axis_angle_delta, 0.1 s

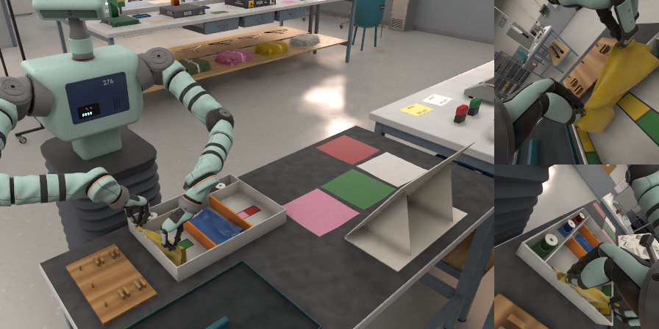R 358 -51 100, 0 0 -100, 1 100 0, 0, tips 13 31 105, 17 41 105, 4 39 104. L 497 -19 88, 0 -1 -100, 1 100 -1, 0, tips 13 -36 103, 16 -47 104, 4 -46 104. Base. Camera 1310 -441 856, -66 56 -50, 65 76 0

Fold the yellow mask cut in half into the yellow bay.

right position: 0.0 0.2 -0.6; thumb: 0.2 2.0 -0.8; index: -0.1 -1.2 -0.6; middle: 0.0 -0.4 -0.2
left position: 0.0 0.0 -0.1; thumb: 0.2 -1.3 -0.5; index: 0.0 1.0 -0.4; middle: 0.0 0.3 -0.1
base: 0.0 0.0 0.0
